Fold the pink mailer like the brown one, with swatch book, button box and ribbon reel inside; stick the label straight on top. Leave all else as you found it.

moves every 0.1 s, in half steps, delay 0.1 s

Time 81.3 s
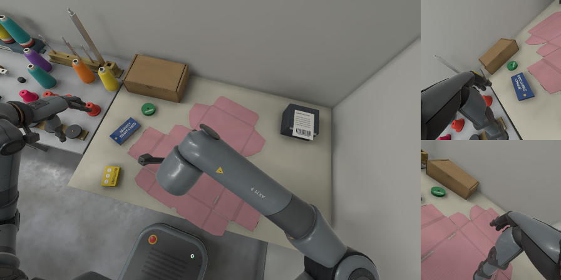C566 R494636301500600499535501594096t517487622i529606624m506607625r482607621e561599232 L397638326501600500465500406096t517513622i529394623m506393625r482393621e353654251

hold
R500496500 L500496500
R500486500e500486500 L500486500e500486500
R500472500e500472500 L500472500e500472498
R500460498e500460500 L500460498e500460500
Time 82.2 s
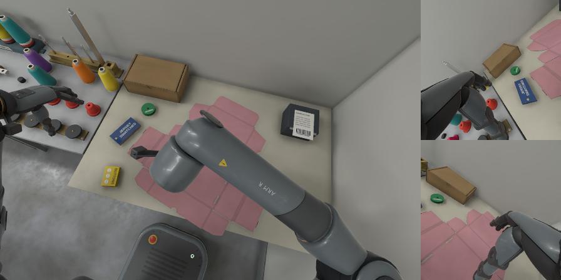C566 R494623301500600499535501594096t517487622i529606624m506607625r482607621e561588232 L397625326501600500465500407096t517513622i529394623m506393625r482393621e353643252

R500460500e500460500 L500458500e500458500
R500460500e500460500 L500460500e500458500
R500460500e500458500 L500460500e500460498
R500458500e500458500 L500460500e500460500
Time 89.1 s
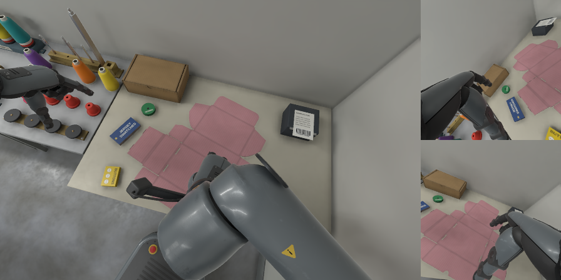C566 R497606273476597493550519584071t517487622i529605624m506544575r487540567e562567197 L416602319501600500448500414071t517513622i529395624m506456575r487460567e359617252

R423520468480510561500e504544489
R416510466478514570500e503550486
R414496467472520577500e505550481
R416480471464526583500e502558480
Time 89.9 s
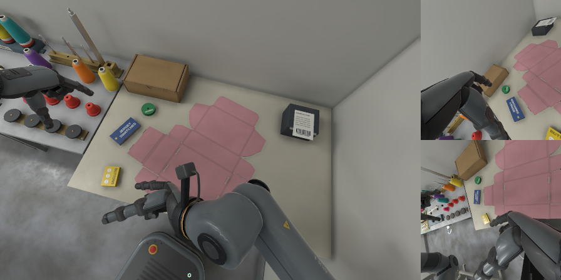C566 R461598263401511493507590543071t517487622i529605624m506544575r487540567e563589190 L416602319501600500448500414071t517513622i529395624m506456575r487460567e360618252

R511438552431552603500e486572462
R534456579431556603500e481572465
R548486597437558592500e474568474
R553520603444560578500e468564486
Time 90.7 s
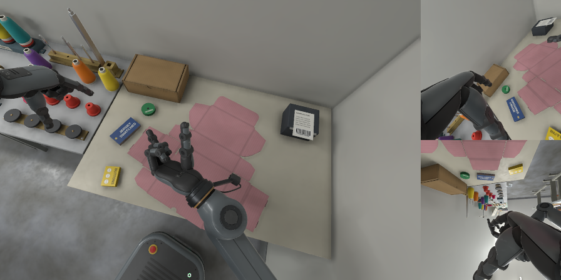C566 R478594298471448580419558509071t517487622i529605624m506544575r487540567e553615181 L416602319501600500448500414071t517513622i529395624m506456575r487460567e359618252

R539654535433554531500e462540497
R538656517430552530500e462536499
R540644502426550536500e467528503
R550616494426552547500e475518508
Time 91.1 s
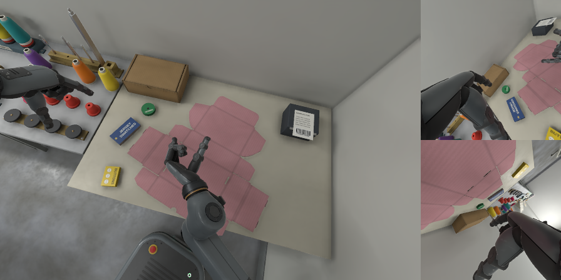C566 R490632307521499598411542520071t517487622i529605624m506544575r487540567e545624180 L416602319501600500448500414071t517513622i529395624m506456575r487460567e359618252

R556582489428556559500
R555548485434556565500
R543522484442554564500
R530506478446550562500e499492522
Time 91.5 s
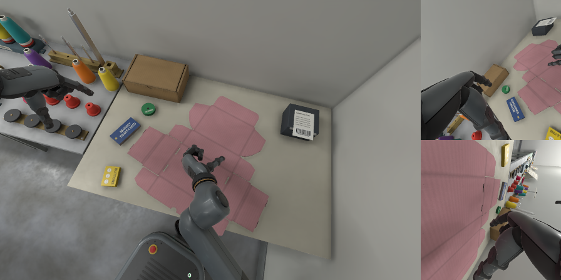C566 R501649304542552574410519538071t517487622i529605624m506544575r487540567e541626183 L416602319501600500448500414071t517513622i529395624m506456575r487460567e359618252

R515496474451544558500e504488520
R505490472457536551500e503490516
R498486470461530545500e499492513
R492482471464524537500e497492514
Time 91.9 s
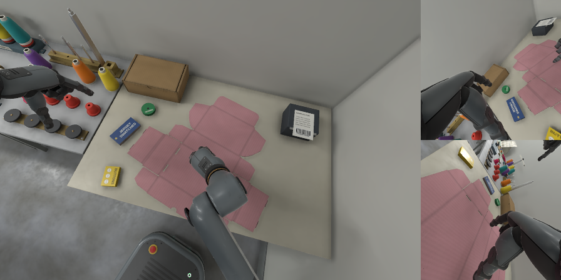C566 R504650296526592530424500565071t517487622i529605624m506544575r487540567e540625187 L416602319501600500448500414071t517513622i529395624m506456575r487460567e360618253

R489480474468520531500e499494513
R491482478472516527500e500496511
R492486482478512520500
R494488485484508513500
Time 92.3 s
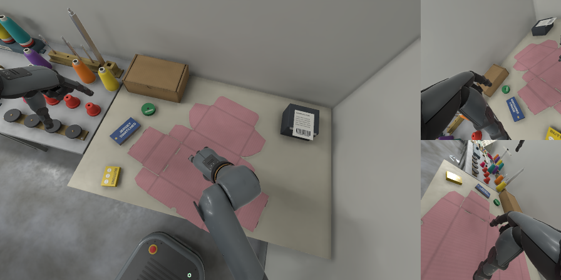C566 R501646290507600505435500576071t517487622i529605624m506544575r487540567e540624189 L416602319501600500448500414071t517513622i529395624m506456575r487460567e360618253

R497490488491504508500
R498494494495502504500
hold
hold
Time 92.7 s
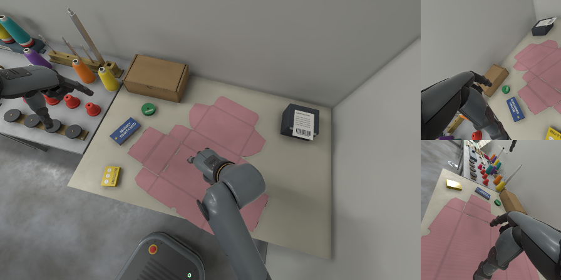C566 R500645288501600499437502578071t517487622i529605624m506544575r487540567e540623190 L416602319501600500448500414071t517513622i529395624m506456575r487460567e360618253

hold
R502540499t500505501i499490501 L539530520502522499500t500495501i499510501e486482504
R501574497t500510502i499485501 L579558542501542497500t500490502i499515501e498482516
R501560497t500510501i499485497 L594572551500548496500t500490501i499515497
Rt500511500i500494500 L598572552502550495500t500489500i499513490
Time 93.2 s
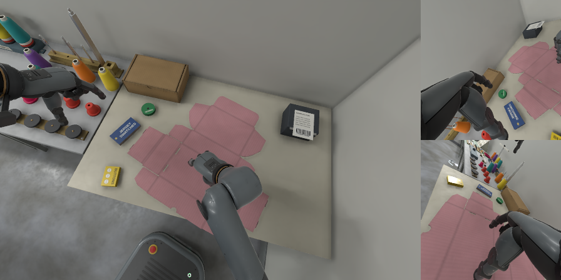C566 R500652287501600499437502578062t517492623i528596625m506544575r487540567e539625188 L424608323501600500436501423061t517508623i528404625m506456575r487460567e359615254

Rt500509497i500497499 L597574548502552495500t500489494i499513485
Rt500510501i499489498m500500499r500500499 L595574544502552495500t500487488i499509488
Rt500500499i500498497m500500499r500499500 L592574537504550494500t500488485i500504494
Rt500503499i500499500r500499500 L588576528504552494500t500491494i500501499
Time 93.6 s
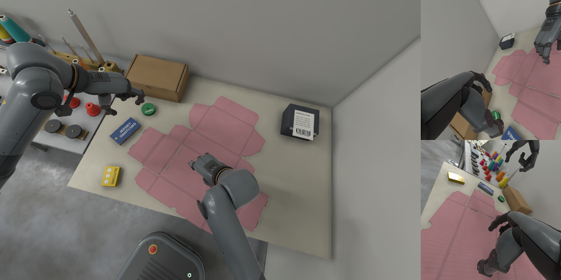C566 R500655287501600499437502578044t517505622i527585623m506544575r487540567e539626187 L445624333504600499412503453037t517493619i527422610m506456575r487460567e369615263

Rt500512497i499494500m500500498r500500498 L581576517502554495500t500491500i499509497m500500497r500499498
R500500500t500500497i500502499m500500501r500501500 L576574509502556495500t500498498i500501500m500500499r500499500
Rt500497498 L572574502502556495500t501497498i500504499m500500499r500500499
Ri501507499 L569574499502554495500t500502496i500495501m500500501r500500501
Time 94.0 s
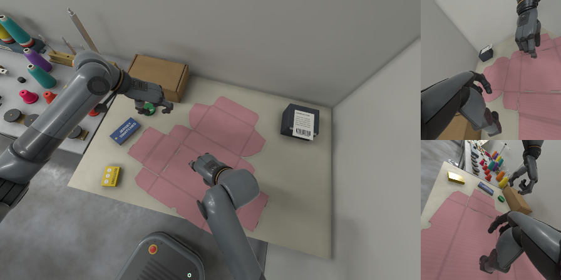C566 R501655287501600499437502578033t517512621i527580622m506544573r487540565e539626187 L463640338507600498401507491023t517482612i526428608m506456573r487459566e384615271

Ri500503500r500500501 L568576497502554495500m500500501
L566572496502552495500r500500501
L540542496503532497500
L513512499
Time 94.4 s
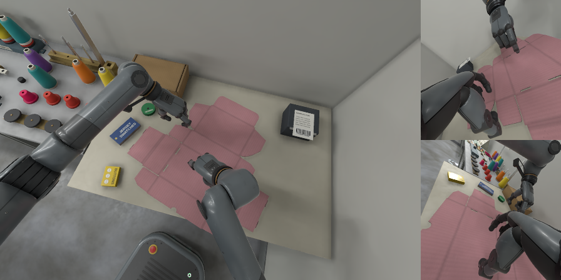C566 R500655287501600499437502578043t517506620i527587621m506544575r487541567e538626187 L476654337509599496404510527027t517483608i527424609m506456574r487459566e403612277

hold
L496500500
hold
hold
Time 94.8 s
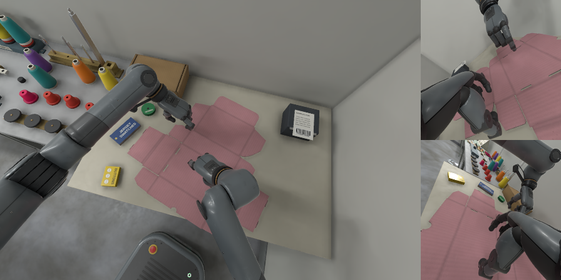C566 R500655287501600499437502578043t517506620i527587621m506544575r487540567e538626187 L479658337510599496407511536028t517484608i527423609m506456575r487459567e405611277

R503500501
hold
hold
hold
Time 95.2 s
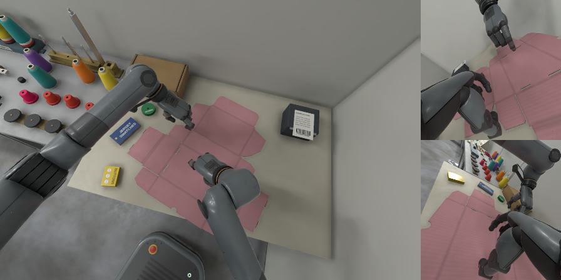C566 R501655288501600499437502578043t517506620i527587621m506544575r487540567e539626187 L479658337510599496407510536028t517484608i527423609m506456575r487459567e405611277

R500524500 L482534510
R500548500 L468566518
R499556503 L475570513
R499554503 L490554507
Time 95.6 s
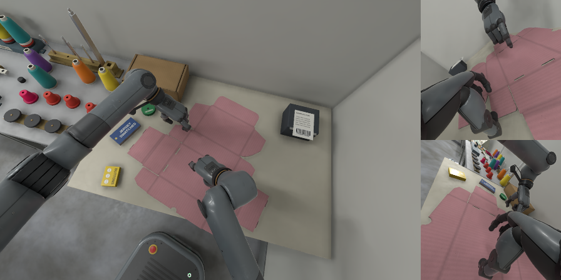C566 R501662288501600499437502578043t517506620i527587621m506544575r487540567e538627186 L475667340510599496407511536028t517484608i527423609m506456575r487459567e406611277

R500546500 L498530501
R502536499
R500530500
R500528500
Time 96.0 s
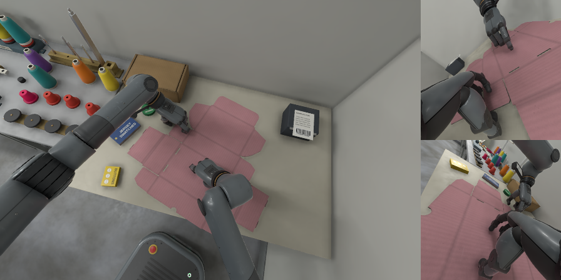C566 R501670288501600499437502578043t517506620i527587621m506544575r487540567e536629185 L475672340510599496407510536028t517484607i527423609m506456575r487459567e409611277

R502530499
hold
R502530499i500502501 L500504504
hold
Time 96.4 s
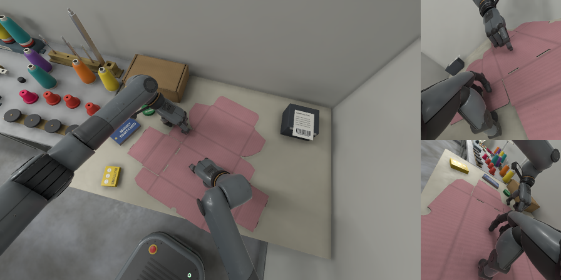C566 R501670288501600500437501578044t517505619i527586620m506544575r487540567e535629186 L475672339510599497407510536028t517484608i527423609m506456575r487459567e409611277

R501530497498500501500
L508504503
Ri500503501 L515506500
L516506497
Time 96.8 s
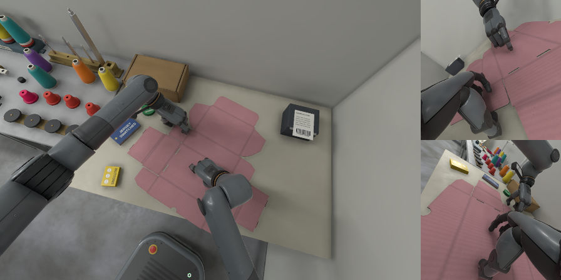C566 R501670288501600499437501578044t517505620i527585621m506544575r487540567e536629186 L475672339510599497407510536028t517484608i527423609m506456575r487459567e409611277

Rt499502501i500504502 L514502496
L510498498
L510492498
Ri500506501 L511486500
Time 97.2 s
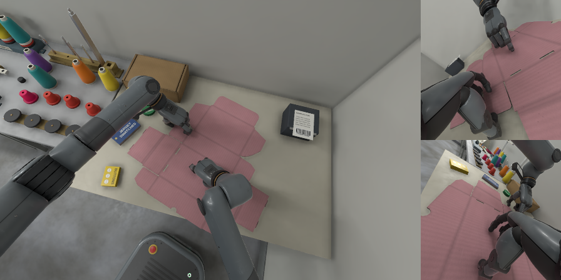C566 R500670288501600500437501578043t517505620i527584622m506544575r487540567e536629186 L477671338510599497407510536029t516486609i527423609m506456575r487459567e409612277

R503532497t499502499 L513484499
Ri500507500 L514482496499500503500t502497498
Rt499502499 L515480496
Ri501507500 L521478493500500504500
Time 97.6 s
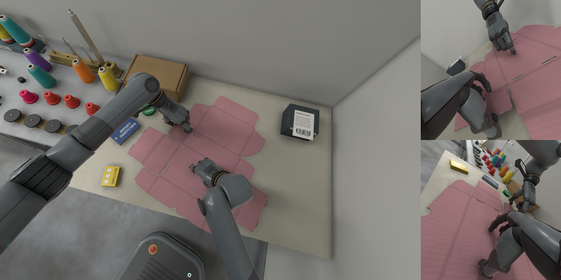C566 R501670288500600500437500578043t517505620i527585621m506544575r487540567e536629185 L478667338508600497407509536030t516486609i527423609m506456575r487459567e408612277

Ri501507500 L525476492501500506500t502496497
L529476487502500504500
Rt499502500i501508501 L533476486t501496498
Rt499502500 L536480482495500493500t501497498
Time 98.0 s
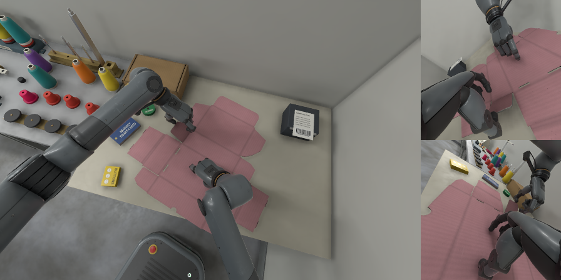C566 R501670288501600500437501578043t517506619i527586621m506544575r487540567e536629185 L481660336505600499407505536028t518484607i527423609m506456575r487459567e407611277

L540484481491500484500
Ri501507500 L540488481490500476500t500499499
L538492482488500472500t500501500
R498530501 L534498483487498471500
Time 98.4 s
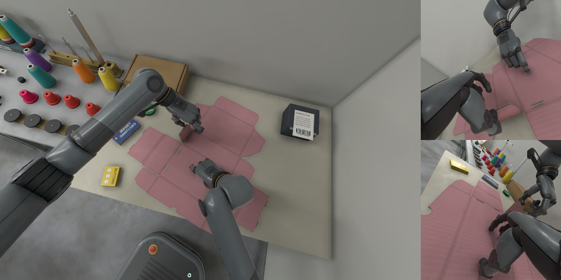C566 R501670288500600500437500578043t517507619i527587621m506544575r487540567e536629185 L489654331517598494408518536024t518481606i527423609m506456575r487459567e408613276

L534506483488498472500t499503501
R498530501t499500500 L534522483491500480500
L535538485495500489500t499503501
L531548487497500499500t499503501
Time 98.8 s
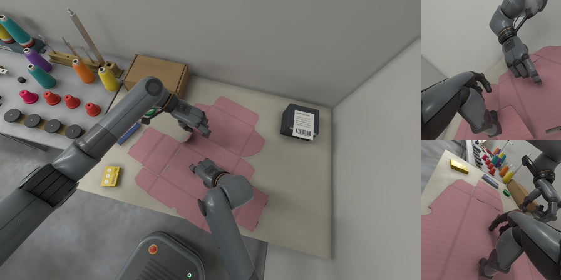C566 R501670288501600500437501578043t517506619i527587621m506544575r487540567e536629185 L497655326533593488413536533027t518483607i527423609m506456575r487459567e410617273

Rt499500501 L528548488500500504500
L521548493503500507500
L517546495503500507500
Ri501507501 L509534501502500506500
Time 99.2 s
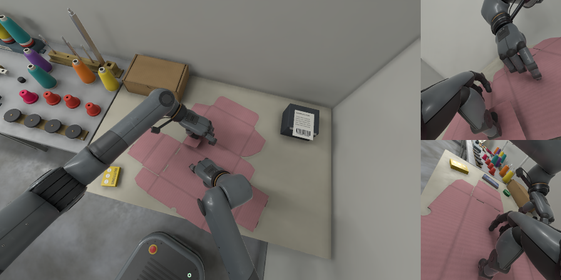C566 R501670288501600499437501578043t517505620i527587621m506544575r487540567e536629186 L502665323530595488412533534028t517485608i527423609m506456575r487459567e414618271

L503514503
R502530499 L493482509499500498500
Rt499501500 L481454517498500496500
L467450525
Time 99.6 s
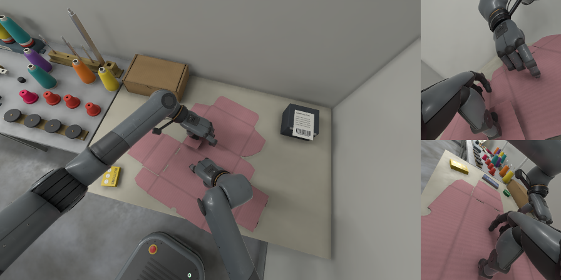C566 R501670288501600499437501578043t517506620i527587621m506544575r487540567e536629186 L502664324530595489411532534029t517485608i527423609m506456575r487459567e415618271

Ri501508500 L462458529t500499500
L462464529499500503500
L461464521500500504500
Rt499501499 L444478487504500515500
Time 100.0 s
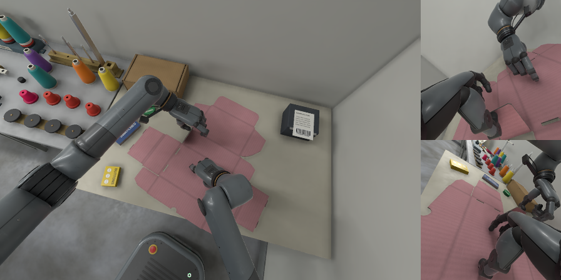C566 R501670288501600499437501578043t517506620i527587621m506544575r487540567e536629186 L493654329529595490411531534028t517484608i527423609m506456575r487459567e409616273

L424498450508500525500
L415510430509500527500
L415516428505500522500
R500530500 L415528428501502513500e404520448
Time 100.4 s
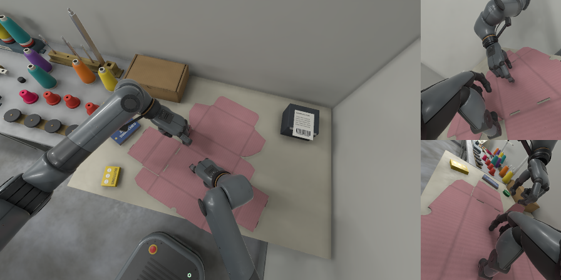C566 R501670288500600500437500577044t517506619i527587621m506544575r487540567e536629185 L476652317514599496407514535028t517484608i527423609m506456575r487459567e392621268

Rt498500501 L415536430
L417540429
L417540429498500501500
L418544431
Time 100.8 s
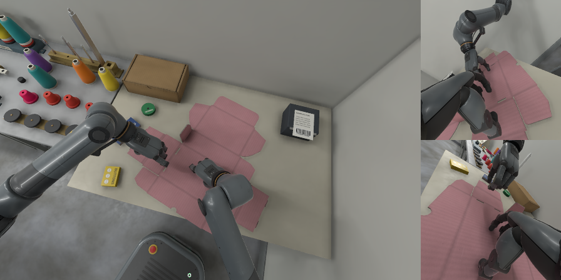C566 R501670288501600499437501578044t517506620i527587621m506544575r487540567e536629185 L458659300510599497407511535028t517484608i527423609m506456575r487459567e372626254

L425546436
L452554460
L482558484
Ri501506501 L503540497
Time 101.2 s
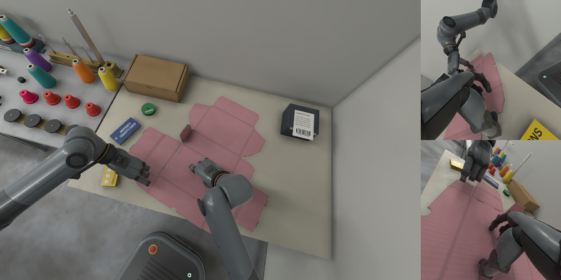C566 R501670288501600500437501578044t517506620i527587621m506544575r487540567e536629186 L444669288510599497407511535028t517484608i527423609m506456575r487459567e358626238

L513516499
L516504497
L514502498
L513496499
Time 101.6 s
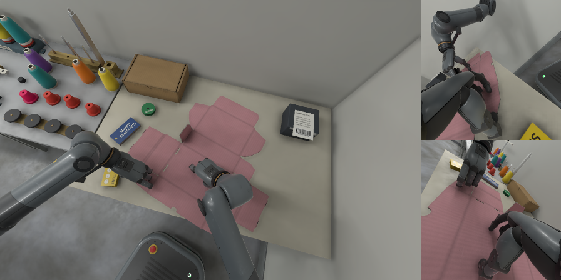C566 R501670288501600500437501578044t517505620i527587621m506544575r487540567e536629185 L446672287510599497407510535029t517485608i527423609m506456575r487459567e359627237

L512490497
L513486499t501498499
Rt499501500 L513484499t501497498
L514480496498500501500t502496498
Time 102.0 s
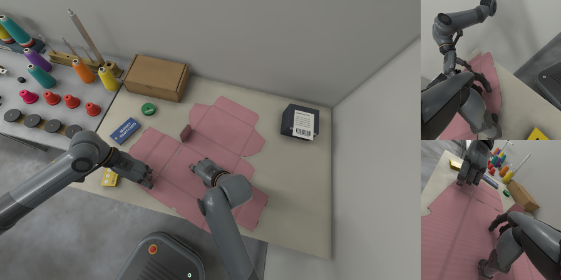C566 R500670288501600500437501578044t517505620i527587621m506544575r487540567e536629185 L446670287510599497407510535031t516487609i527423609m506456575r487459567e359627238

Rt499502500 L517478495500500504500t501495497
L521476493501500506500
Ri501508500 L525474492502500506500t501494497
L528472490
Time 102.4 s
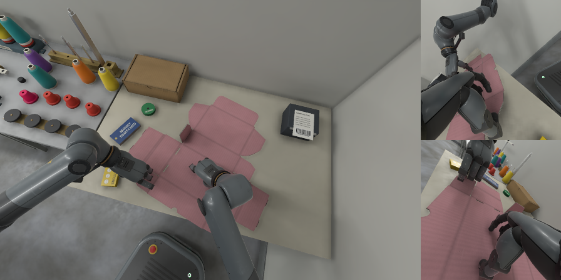C566 R501670288501600500437501578044t516505620i527587621m506544575r487540567e536629185 L448665286506600498407507535030t518486608i527423609m506456575r487459567e359626240

L533474486497500499500
L537476484494500492500t500496498
Rt501501500 L540480483491500484500e517518488
Ri501506500 L540486483490500476500t499499499
